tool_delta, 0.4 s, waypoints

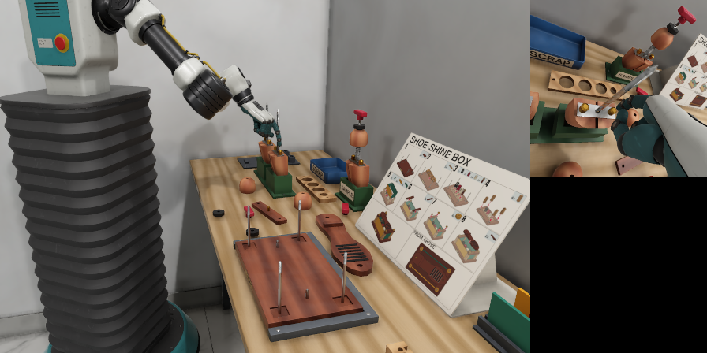R -16 355 1374, -8 100 2, 96 9 -27, 0, tips 33 78 95, 29 109 122, 5 41 63, -10 38 59, -22 37 54. Base. Camera 536, 0 33 94, 100 1 0

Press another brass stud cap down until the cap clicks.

R501496500500500500500t500500500i500501499m500499501r500500500l500500500 B500500500
